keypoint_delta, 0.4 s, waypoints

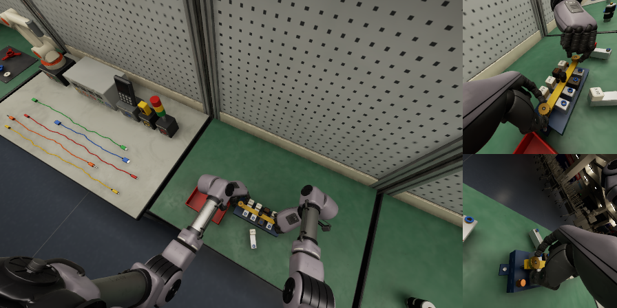R 205 898 117, -16 97 17, -86 -5 -51, 16, tips 15 24 124, 22 68 125, 5 43 68, -11 40 60, -27 37 55. L 38 898 206, 8 96 -28, -89 -6 -45, 14, tips 13 -27 124, 22 -67 124, 5 -44 65, -12 -41 58, -27 -39 53. Base. Camera 1806, 0 90 44, 100 0 0

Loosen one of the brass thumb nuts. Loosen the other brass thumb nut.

R483496519544506431529509494t500500500i500502501m500500505r500500504l500500504 L516495473470511582481508523t501501500i500501500m500500502r500501501l500501502 B500500500
